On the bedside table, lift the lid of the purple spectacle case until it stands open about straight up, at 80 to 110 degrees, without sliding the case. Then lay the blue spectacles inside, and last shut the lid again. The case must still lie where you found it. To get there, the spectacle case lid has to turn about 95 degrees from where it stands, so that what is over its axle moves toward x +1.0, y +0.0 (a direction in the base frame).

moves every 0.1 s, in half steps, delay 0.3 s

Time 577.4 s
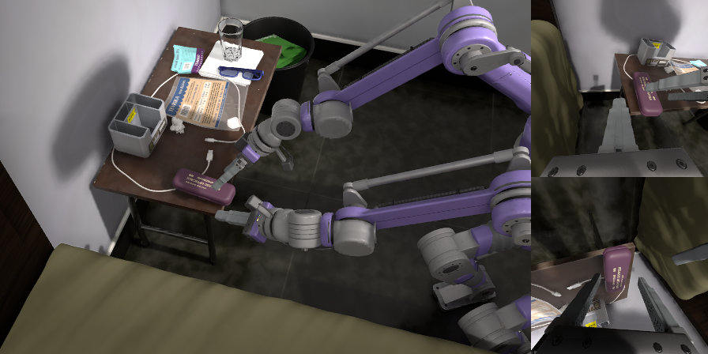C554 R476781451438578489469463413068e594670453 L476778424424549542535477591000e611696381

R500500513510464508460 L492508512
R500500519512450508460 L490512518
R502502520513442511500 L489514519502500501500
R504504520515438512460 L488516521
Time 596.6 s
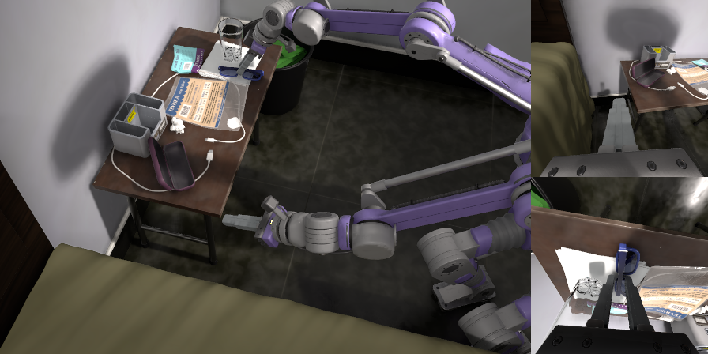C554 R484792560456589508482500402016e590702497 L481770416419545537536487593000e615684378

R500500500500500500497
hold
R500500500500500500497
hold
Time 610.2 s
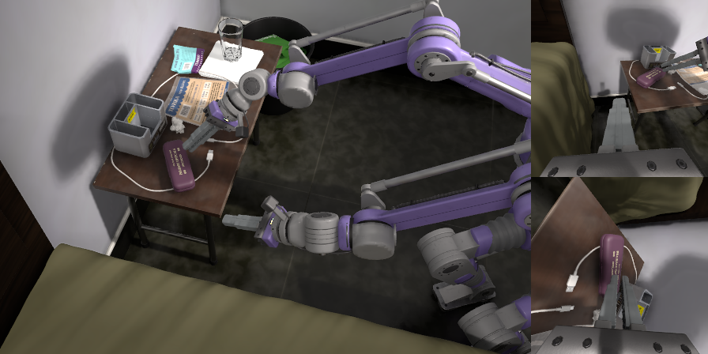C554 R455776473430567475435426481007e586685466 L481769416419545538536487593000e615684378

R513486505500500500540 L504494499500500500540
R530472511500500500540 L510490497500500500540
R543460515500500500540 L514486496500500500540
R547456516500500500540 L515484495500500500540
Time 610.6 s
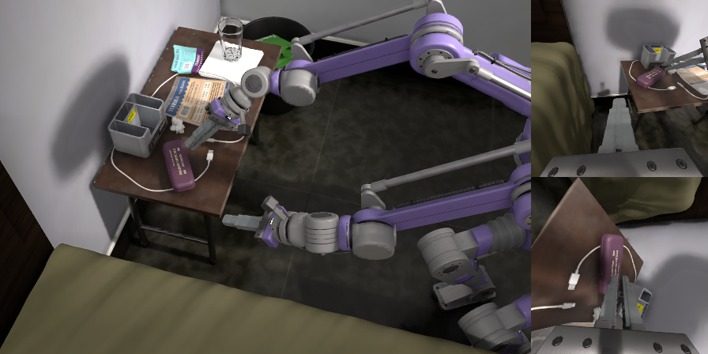C554 R456775474431568475435426481007e587683466 L481769416419545537536487593000e615684378

R550454520500500500538 L517484495500500500531
R551452518 L517484495
R543458515 L515486495
R534470512 L510488495
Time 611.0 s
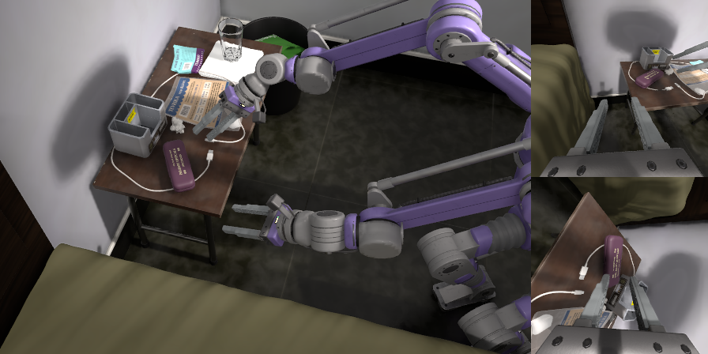C554 R466765477430567475435426481051e594671466 L484766415419545538536487593058e617679377

R519484507
hold
L500500500
hold
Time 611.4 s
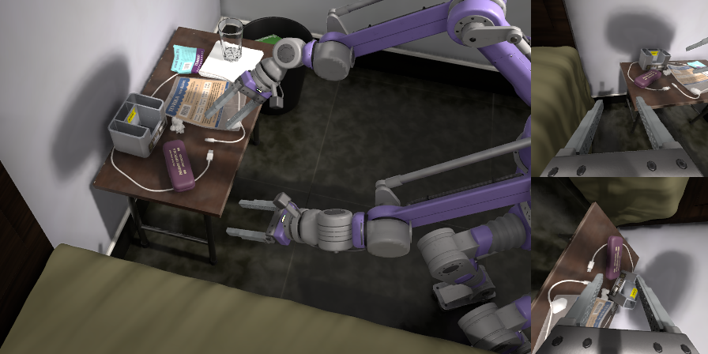C554 R474758480430567475435426481060e600664465 L487763414419545537536487593060e619676376

hold
hold
hold
hold
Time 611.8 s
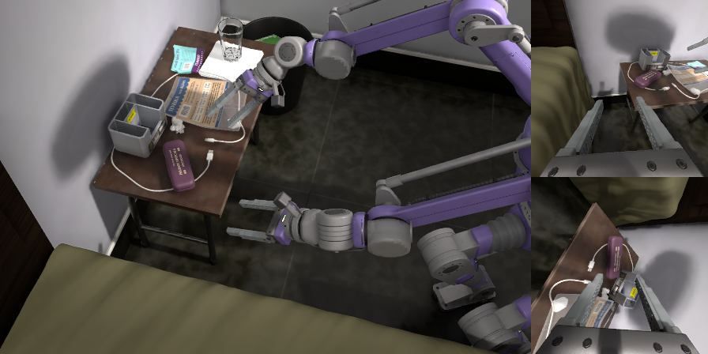C554 R474758480430567475435426481060e600664465 L487763414419545537536487593060e619676376

hold
hold
hold
hold
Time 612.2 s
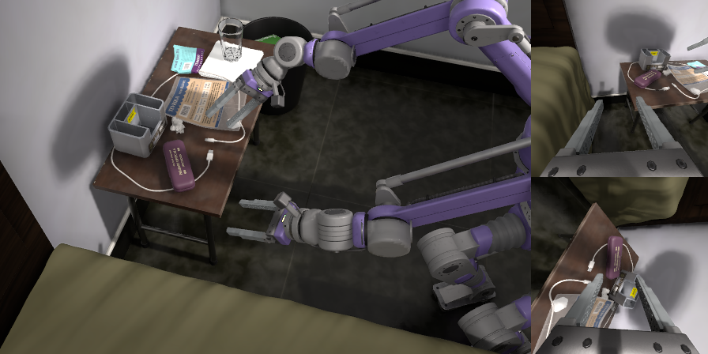C554 R474758480430567475435426481060e600664465 L487763414419545537536487593060e619676376

done
